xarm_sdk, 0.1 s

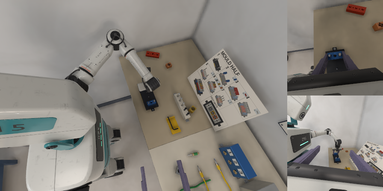R 365 -165 1208, 3 100 -7, 100 -4 -8, 128. L 407 337 920, -6 48 -88, 99 13 0, 58. Base. Camera 300 -126 1780, 9 41 -91, 98 -19 1
right.set_servo_cartesian([365.3, -165.1, 1208.4, -130.6, -83.9, 38.5])
right.set_gripper_position(850)
left.set_servo_cartesian([407.3, 337.4, 919.7, 179.8, -29.0, 97.4])
left.set_gripper_position(383)
base.move(0.0, 0.0, 0.0)

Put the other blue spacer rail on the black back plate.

left.set_servo_cartesian([406.5, 338.0, 919.7, 179.9, -29.0, 97.4])
left.set_gripper_position(483)
